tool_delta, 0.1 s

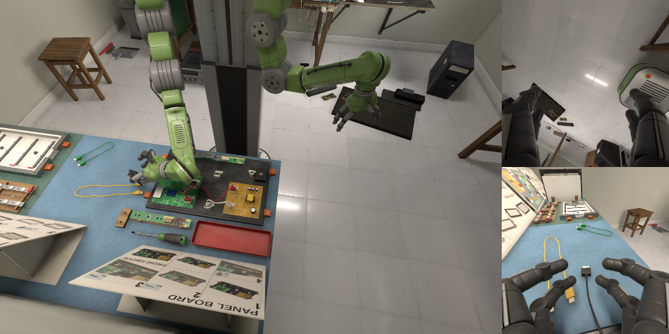R -421 751 488, -87 40 29, 32 0 95, 44, tips 18 -30 130, 18 30 131, -18 23 146, -18 -23 146. L 408 650 651, 22 96 14, -95 25 -20, 126, tips 18 74 147, 18 -74 147, -18 -74 147, -18 74 147. Base. Camera 825, 1 83 55, 100 -1 0

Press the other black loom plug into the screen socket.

R495500517502497499499t500500500i500499499m500500500r500500499 L500500500 B500500500
